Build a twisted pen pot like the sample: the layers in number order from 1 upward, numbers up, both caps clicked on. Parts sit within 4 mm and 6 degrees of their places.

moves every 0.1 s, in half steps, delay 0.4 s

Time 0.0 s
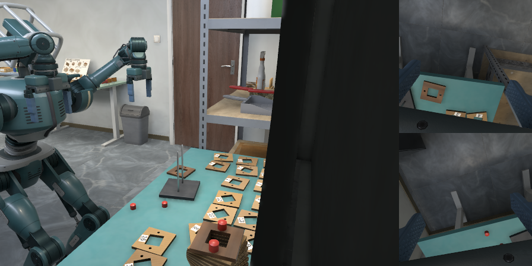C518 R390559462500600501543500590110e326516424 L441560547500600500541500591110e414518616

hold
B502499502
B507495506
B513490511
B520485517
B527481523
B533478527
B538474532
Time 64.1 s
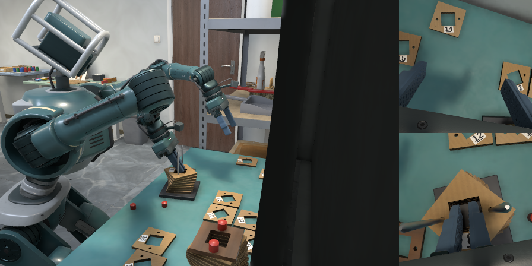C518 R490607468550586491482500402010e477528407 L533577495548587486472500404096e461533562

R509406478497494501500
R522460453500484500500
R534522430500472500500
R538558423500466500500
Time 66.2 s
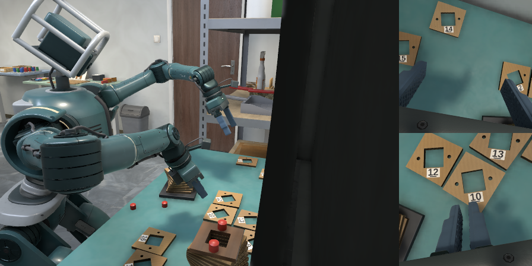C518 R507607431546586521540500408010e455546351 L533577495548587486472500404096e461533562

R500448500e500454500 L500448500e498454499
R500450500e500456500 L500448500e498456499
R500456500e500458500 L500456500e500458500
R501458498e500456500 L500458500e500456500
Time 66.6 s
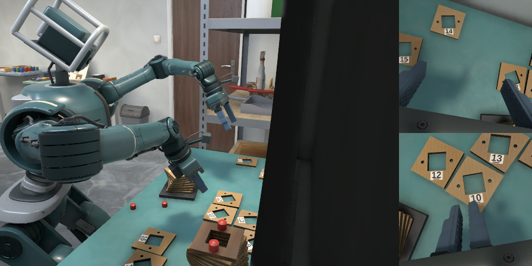C518 R507601431546586521540500408010e455539351 L533570495548587486472500404096e461526562

R500458500e500456500 L500458500e500456500
R500460500e502458501 L500458500e500458500
R500460500e502458501 L500458500e500458500
R500458500e502458501 L500458500e500458500
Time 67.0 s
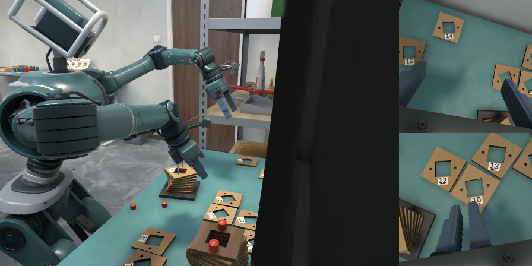C518 R507590431546586521540500408010e454529351 L533559495548587486472500404096e461516562

R500454500e500456500 L500456500e500456500
R500456500e500456500 L500456500e500456500
R500462500e502458501 L500462500e500458500
R500474500e504464502 L500474500e502466501
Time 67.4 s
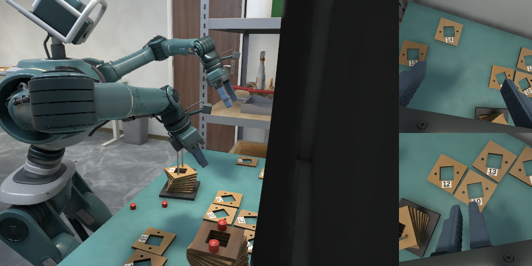C518 R507581431546586520540500408010e454520351 L533550495548587486472500404096e461507562

Le502482501
hold
hold
hold
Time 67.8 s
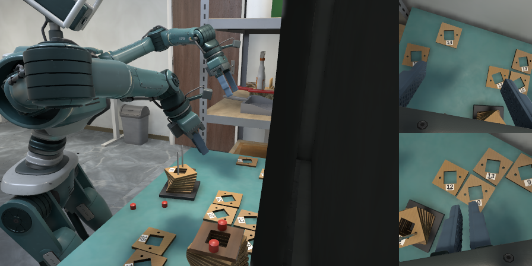C518 R507573431546586520540500408010e455511351 L533542495548587486472500404096e461498562

hold
R500498500 L500498500
B500500493
B500501480
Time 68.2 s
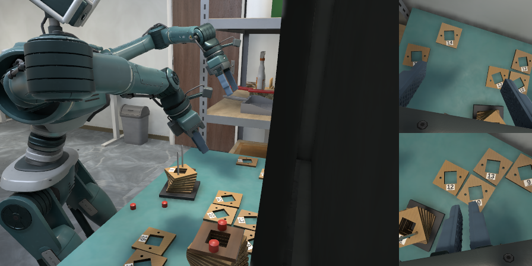C518 R507573431546587520540500408010e455511351 L533542495548587486472500404096e461497562

B500502464
B500502450
B501502439
B501502433
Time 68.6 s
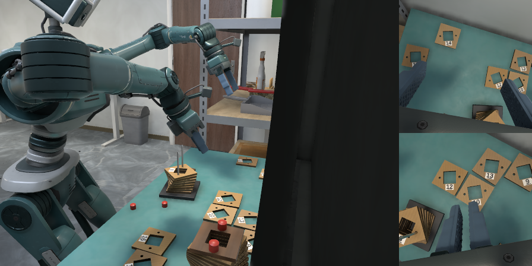C518 R507573429546587520539500408010e454510351 L534542493548587485470500404096e462497562

B501503432
B501503434
B501502441
B500501451
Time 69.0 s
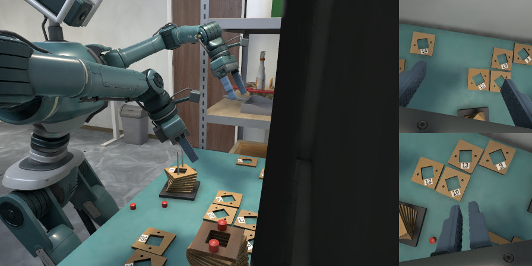C518 R498573409549586511521500402010e431510342 L536542467544587477453500412096e479497547

B500501465
B500501481
hold
hold
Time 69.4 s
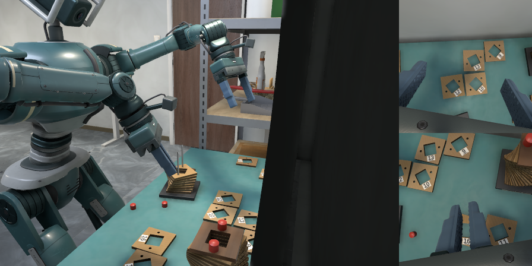C518 R486573392550586502503501400010e408511338 L534542442539587469438500421096e492497531

hold
hold
hold
Le504512500
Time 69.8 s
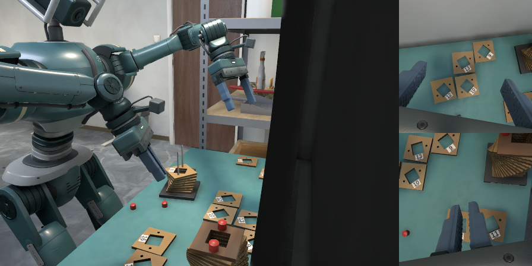C518 R484573389550586500500500400010e404510338 L534542438538587468436500423096e495497528

Le513534500
Le517546498
Le516552499
Le515554492
Le514556491
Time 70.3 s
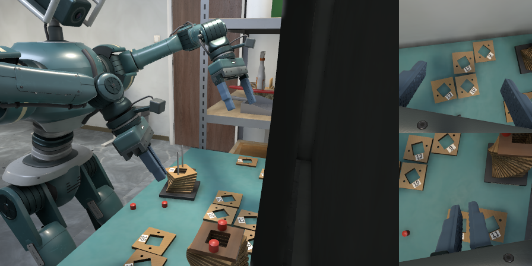C518 R484573389550586500500500400010e404510338 L533542438538587468436500424096e496501528

Le512554486
Le509554487
Le507554481
Le504540488
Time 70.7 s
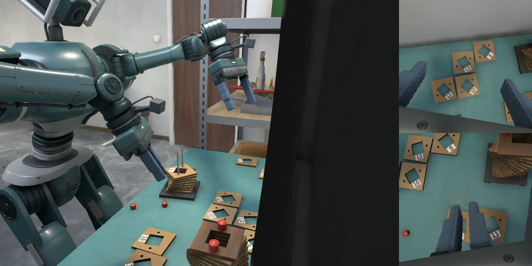C518 R484573389550586500500500400010e404510338 L533542438538587468436500424096e498509528

hold
hold
L502520492498502499460
L505542482497506496460
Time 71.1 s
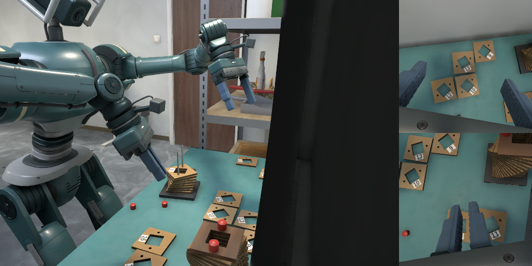C518 R484573389550586500500500400010e404511338 L533542438538587468435500424096e501523524

L507568470496510495460
L507586461492514494460
L509596457490516493460
L509594457490518493460
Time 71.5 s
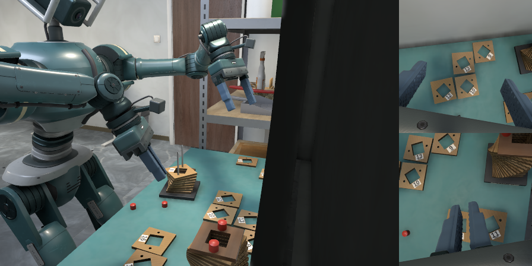C518 R484573389550586500500500400010e404510338 L534544436538586467435500424092e501525524

L509594457489520492460
L509594457489520492460
L508594459489520492468
L509594457489520492500
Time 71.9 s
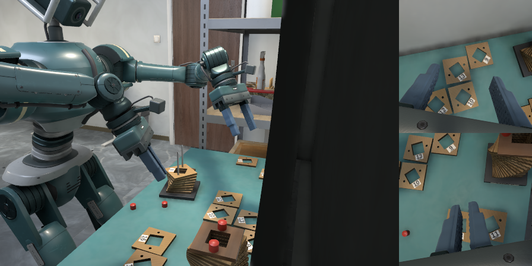C518 R484573389550586500500500400010e404510338 L536563428538582458427499432056e500537523

L508592459489518492500
L508594459490516493500
L508594459490516493500
L507588461492514494500
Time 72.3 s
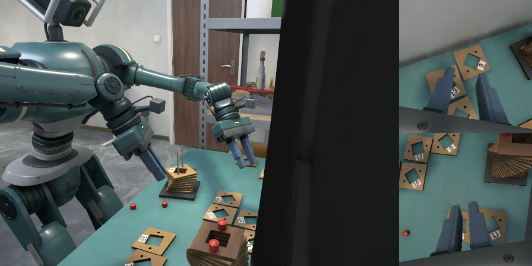C518 R484573389550586500500500400010e404510338 L538583419536576446417499444020e498549520

L505572469493510496500
L505550478496506498500
L504528488498502499500
hold
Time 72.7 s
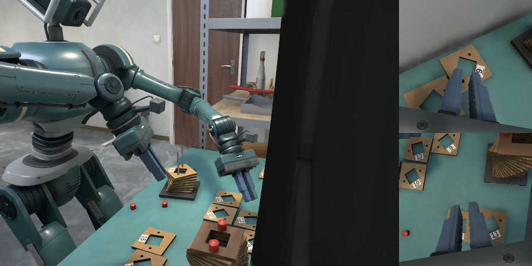C518 R484573389550586500500500400010e404510338 L540604410532570437411500455010e493559513

hold
hold
L504506493
L507514486
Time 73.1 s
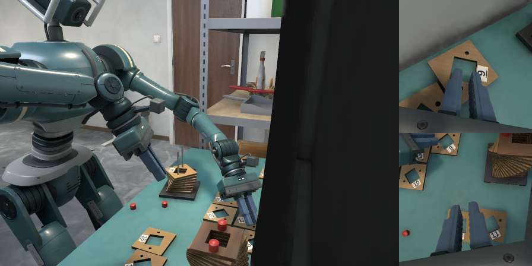C518 R484573389550586500500500400010e404510338 L540613405530568434409500458010e492562509

L508522480
L509526478
L508530480
L507530486
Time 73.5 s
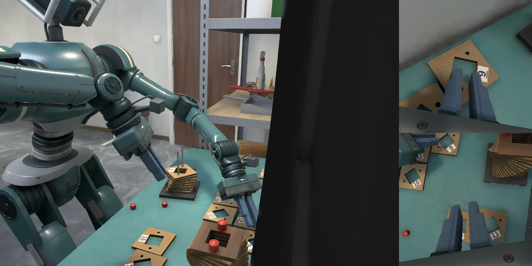C518 R484573389550586500500500400010e404510338 L541614405531568434409500458010e491562508

L504520493
L502508496500500500512
hold
hold
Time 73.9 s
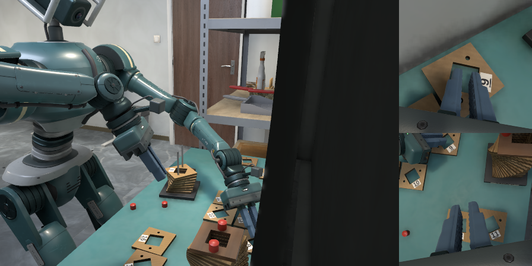C518 R484573389550586500500500400010e404510338 L543620400530568434409500458010e488564498

hold
L500498500500500500506
L500490500
L500478504
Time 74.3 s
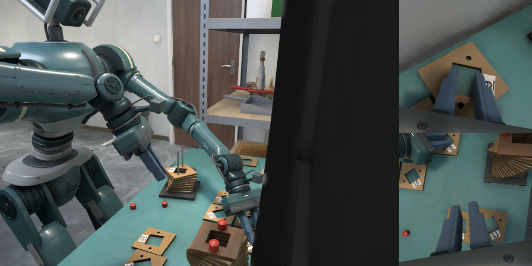C518 R484573389550586500500500400010e404510338 L543622399530568434409500458020e488564497

L491460518500504500500
L478446538500510500500
L466442561500516500500
L455446578500522500500
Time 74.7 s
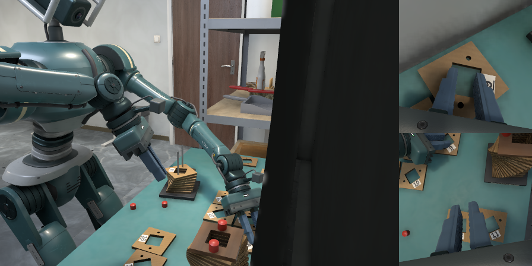C518 R484573389550586500500500400010e404510338 L543621399530568434409500458022e488564498

L451448585500524500500e512476612
L448452586500526500500e505472604
L448454588500528500500e496470602
L448454588499528502500
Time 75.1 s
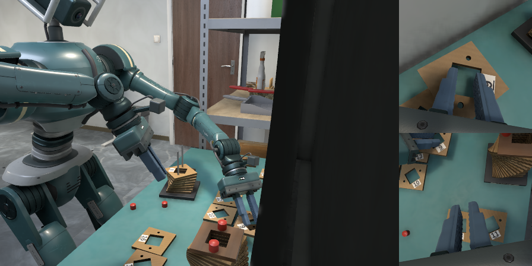C518 R484573389550586500500500400010e404510338 L539611407526568432407500464022e493561512

L448452590499528502500
L447454589499528502500
L448454588502526501500
L449454589502526501500
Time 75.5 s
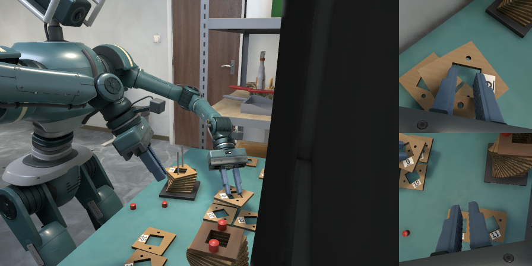C518 R484573389550586500500501400010e404511338 L528600426514568428402501482022e493556535

L449452589499524502500
L450456587499522502500
L460464572500516500500
L470472552500510500500
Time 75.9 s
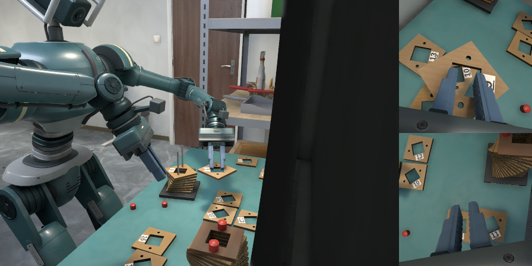C518 R484573389550586500500500400010e404511338 L515589448498569427400501503022e486548559

L483484527
hold
hold
hold
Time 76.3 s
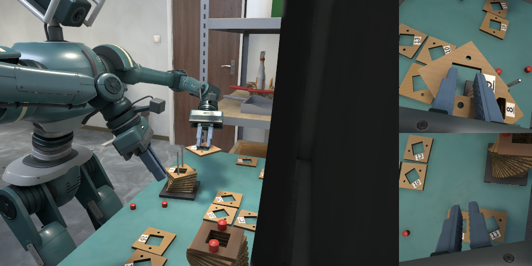C518 R484573389550586500500500400010e404511338 L506580464489568428401501516022e477542572

hold
R510514512500498500500 L483502502
R522528527500494500500 L465502502
R533544544500488500500 L451502504
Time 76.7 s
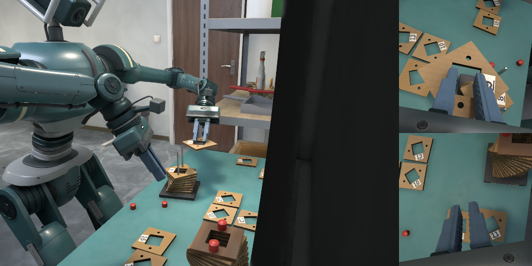C518 R484573389550586500500500400010e404511338 L504579467487568428402500518022e477542573

R546556555500486500500 L442504503502498501500
R549562562500484500500e582518534 L444504503
R549562562500480500500e577522538 L456502502
R547562561500480500500e572528540 L474506502
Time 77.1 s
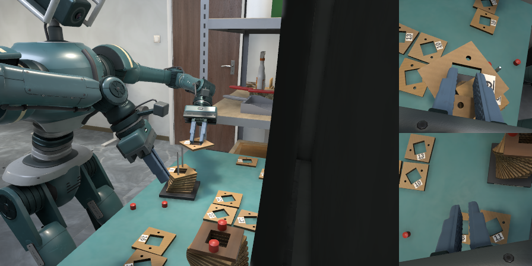C518 R487577393550586502503500400010e411512340 L499579467487568428402500518022e474541575

R549564562500480500500e568536542 L490510502
R549564562501480498500e564538547 L500514500
R549562562501482498500 L502518501
R549562562498482499500 L500530500
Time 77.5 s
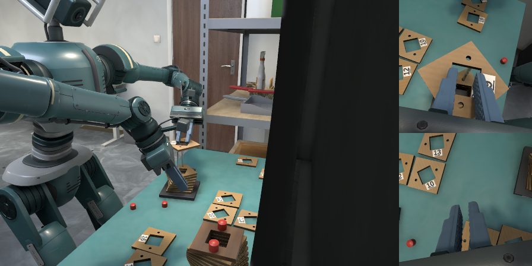C518 R497590406549587508516500401010e429517348 L489580467488569429401500517022e471539578

R548558559498484499500 L500544500
R537548546500490500500 L500554500
R526534532501494498500 L500560500
R514516516501498498500 L500562500
